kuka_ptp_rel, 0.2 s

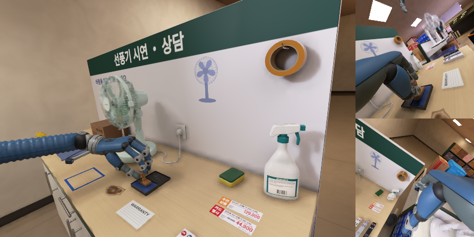R joints 151 -4 10 36 -8 -79 9, 772 -163 725, 0 0 -100, 100 0 0, 154, tips 26 -17 196, 37 167 199, 7 168 200, -22 168 194. L joints 52 60 122 70 -29 -53 -89, 767 403 79, 31 -53 -79, -40 68 -61, 30, tips 26 -47 197, 37 -101 200, 7 -103 200, -22 -96 194. Torso joints 340. Camera 428 -189 452, 69 69 -24, 69 -72 -9

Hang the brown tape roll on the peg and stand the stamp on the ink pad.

R: PTP_REL {A1 0.05, A2 0.01, A3 0.00, A4 0.07, A5 0.00, A6 0.03, A7 0.00}
L: PTP_REL {A1 0.37, A2 1.05, A3 0.01, A4 0.76, A5 0.21, A6 -0.30, A7 0.58}
L: GRIP(61.3)
L: SET_thumb({thumb_x -0.1, thumb_y 17.1, thumb_z 1.0})
L: SET_index({index_x 0.1, index_y -17.4, index_z -0.1})
L: SET_middle({middle_x -0.7, middle_y -13.4, middle_z -0.1})
L: SET_ring({ring_x 0.0, ring_y -15.3, ring_z 0.0})
